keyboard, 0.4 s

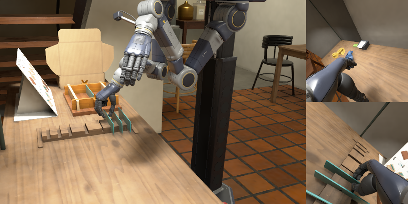R -192 508 1236, 2 100 2, -93 3 -37, 14, tips 15 32 125, 24 61 125, 6 61 125, -10 41 66, -21 39 59. L -72 257 961, -15 99 4, 17 -2 99, 96, tips 15 12 123, 21 -106 124, 4 -106 125, -13 -107 122, -28 -104 102. Base. Camera 1328, 1 34 94, 100 -3 0

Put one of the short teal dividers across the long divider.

R> f1 x10 thumb 0 6 0 index 0 -3 0 middle 0 -5 0
